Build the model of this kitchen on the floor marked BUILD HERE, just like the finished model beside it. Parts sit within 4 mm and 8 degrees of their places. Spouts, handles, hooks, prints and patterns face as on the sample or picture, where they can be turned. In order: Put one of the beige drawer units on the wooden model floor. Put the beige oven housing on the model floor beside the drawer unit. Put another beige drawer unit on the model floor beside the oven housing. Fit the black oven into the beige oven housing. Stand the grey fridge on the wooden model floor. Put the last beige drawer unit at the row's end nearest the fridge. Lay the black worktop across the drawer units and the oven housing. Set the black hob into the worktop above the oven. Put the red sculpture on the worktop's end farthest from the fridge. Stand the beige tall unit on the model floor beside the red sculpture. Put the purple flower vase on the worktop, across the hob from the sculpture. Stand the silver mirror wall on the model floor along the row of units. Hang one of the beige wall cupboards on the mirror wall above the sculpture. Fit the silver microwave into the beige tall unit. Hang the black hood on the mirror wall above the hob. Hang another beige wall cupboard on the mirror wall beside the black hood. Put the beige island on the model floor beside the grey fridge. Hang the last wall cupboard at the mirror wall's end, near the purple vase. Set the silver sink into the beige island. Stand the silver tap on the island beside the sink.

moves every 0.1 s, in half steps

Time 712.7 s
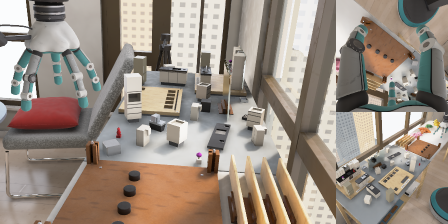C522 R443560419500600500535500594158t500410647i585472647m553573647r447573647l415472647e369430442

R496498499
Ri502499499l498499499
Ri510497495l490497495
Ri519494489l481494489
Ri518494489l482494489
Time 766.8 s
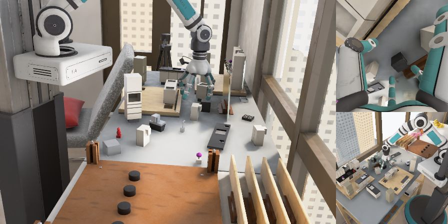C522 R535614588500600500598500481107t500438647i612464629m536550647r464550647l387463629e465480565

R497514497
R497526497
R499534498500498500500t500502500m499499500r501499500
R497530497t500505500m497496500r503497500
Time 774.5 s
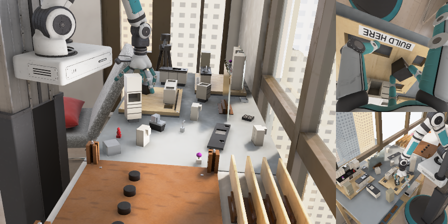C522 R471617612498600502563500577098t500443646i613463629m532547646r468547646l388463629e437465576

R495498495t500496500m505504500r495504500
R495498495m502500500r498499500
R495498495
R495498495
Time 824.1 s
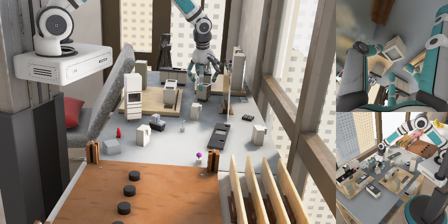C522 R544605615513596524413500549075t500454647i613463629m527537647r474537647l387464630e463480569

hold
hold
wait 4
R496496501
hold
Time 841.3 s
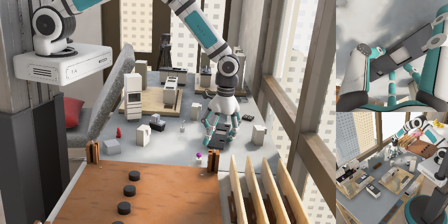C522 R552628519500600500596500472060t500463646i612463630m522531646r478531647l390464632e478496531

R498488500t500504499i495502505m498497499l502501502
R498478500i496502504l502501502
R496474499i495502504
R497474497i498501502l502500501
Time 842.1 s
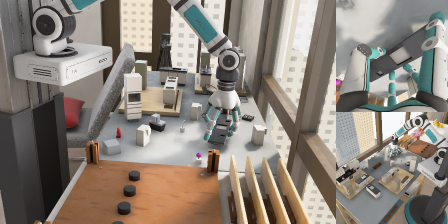C522 R552623518500600500596500472059t500463646i606465635m522531646r478531646l395466636e477493531

R496496499i501500499l502501501
R495490505500496500500l503501502
R491482512500488500500
R486468523500474500500
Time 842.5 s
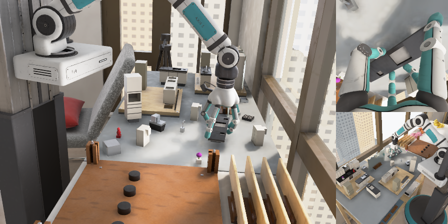C522 R551621521500600500598500478059t500463646i604466637m522531646r478531646l398467638e476491532

R480452532500462500500
R475440543500454500500
R473434551502448500500
R471430552502444500500
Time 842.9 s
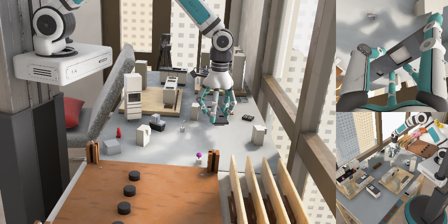C522 R546608531500600500599500515059t500463646i604466637m522531646r478531646l398467638e469482537

R471430552500444500500
R471436552500444500500
R471444551502444500500
R471452551502444500500
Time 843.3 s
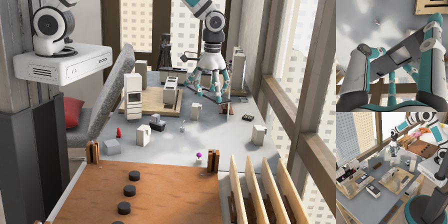C522 R540595542500600500584500554059t500463646i604466637m522531646r478531646l398467638e459472543

R471462552500444500500
R471472552500444500500
R471480552500446500500
R471490552500446500500
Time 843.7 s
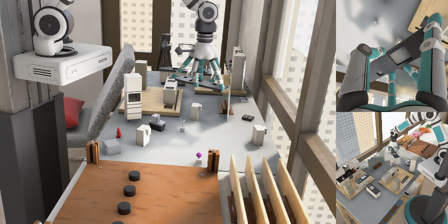C522 R535590554501600500554500584059t500463646i604466637m522531646r478531646l398467638e453467547

R471498552500444500500
R471502551502444500500
R471504551502444500500
R471506552500444500500
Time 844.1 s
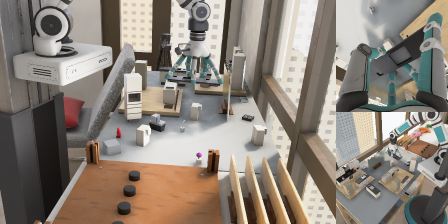C522 R529591566500600500514500599059t500463646i604466637m522531646r478531646l399467638e450465551

R471506552500444500500
R471506552500446500500
R471506552502446499500
R471506552502444499500
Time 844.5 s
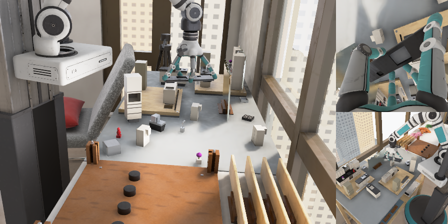C522 R523593578501600501473500596059t500463646i604466637m522531646r478531646l399467638e447465556

R471506551500444500500
R471506551500444500500
R469506552500444500500
R469504552500446500500
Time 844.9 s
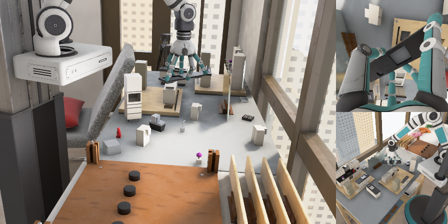C522 R517595589501600500435500576059t500463646i604466637m522531646r478531646l399467638e446465560

R471506552500446498500
R471506551502444499500
R471506551502444500500
R471506551500444500500
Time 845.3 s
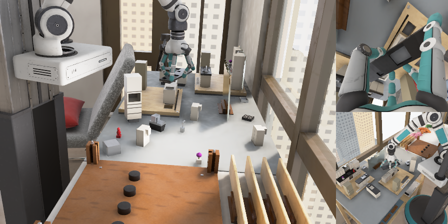C522 R511597601501600501410500543059t500463646i604466637m522531646r478531646l399467638e444465565

R471506551500446500500
R474506547500452500500
R478508538500460498500
R486512523500474498500
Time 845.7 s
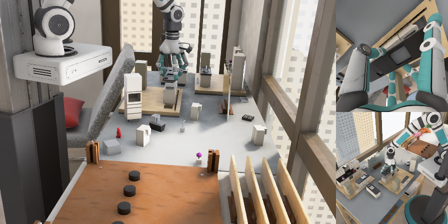C522 R507599610501600500400501510059t500463646i604466637m522531646r478531646l399467638e443466570

R492514508502488500500
R498508501
hold
hold
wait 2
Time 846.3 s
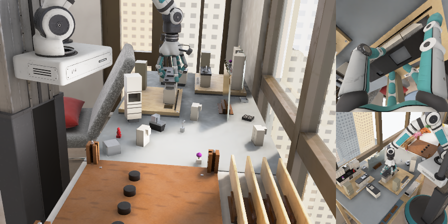C522 R506601611501600501400501507059t500463646i604466637m522531646r478531646l399467638e444467571

Rm500498500r501497499
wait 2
R496510499498500500500
R496520499
R496518499
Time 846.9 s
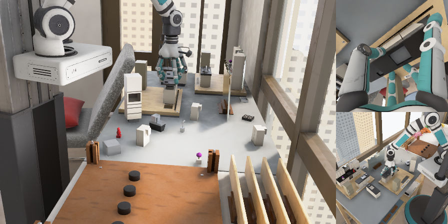C522 R506604611501600500400501507059t500463646i604467637m522530646r478530646l399467638e445468572

R498510500500500498500
R499504498
R497502497
R496504499
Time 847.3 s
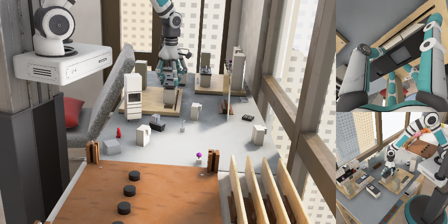C522 R506605611501600500400501507059t500463646i604467637m522530646r478530646l399467638e446468572

R498508500
R498510500
R499508498
R499504498
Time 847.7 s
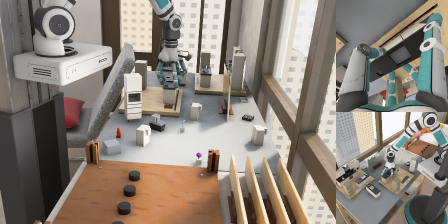C522 R506608611501600500400501507059t500463646i604467637m522530646r478530646l399467638e447469573

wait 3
R498498500t500502500i501499499m500499500r500499500
Rt500501500i501500500m500499500r500499500
Rt500499500m500501500r500501500
Rm501501500r499501500
R496494499t500499500i501500500
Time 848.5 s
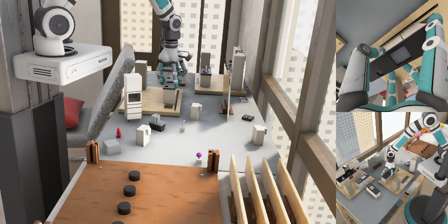C522 R506608611501600500400501507060t500462647i604467637m522531646r478531646l399467638e448470573

R496492499t500498500m501501500r499501500
R499492498t500495500m503504500r497504500l499500499
Rt500494500i504499497m503505500r497505500l494498496
Rt500495500i505498496m503504500r497504500l491497493
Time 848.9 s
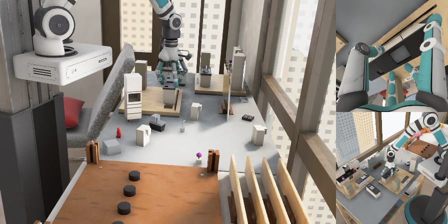C522 R506607611502600500400501507068t500458647i604467637m525534647r475534647l397467637e447469573

Ri507497494l491497493
R496498499i506497494
Ri504498496l496499496
R498496500i504499497
